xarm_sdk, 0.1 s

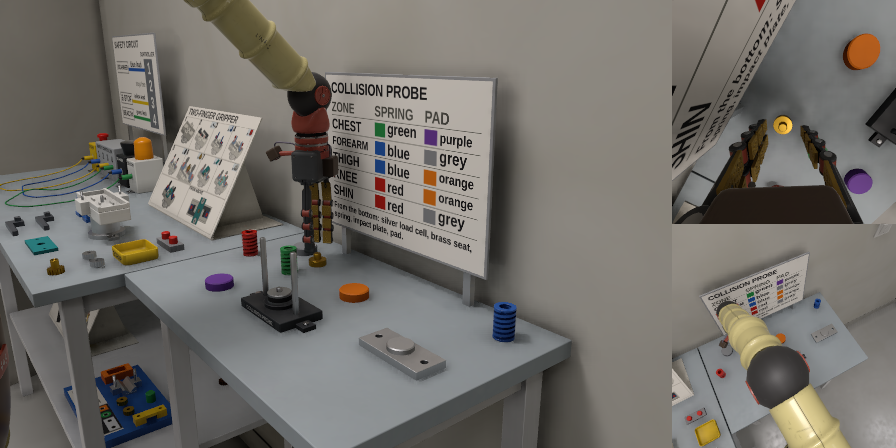R 696 321 57, 1 0 -100, -55 -84 -1, 54. Camera 467 -797 422, 23 93 -28, 97 -24 -3
arm.set_servo_cartesian([696.3, 320.6, 57.0, -179.7, -0.2, -33.2])
arm.set_gripper_position(345)

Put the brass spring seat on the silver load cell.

arm.set_servo_cartesian([699.5, 320.4, 31.8, -179.6, -0.2, -33.2])
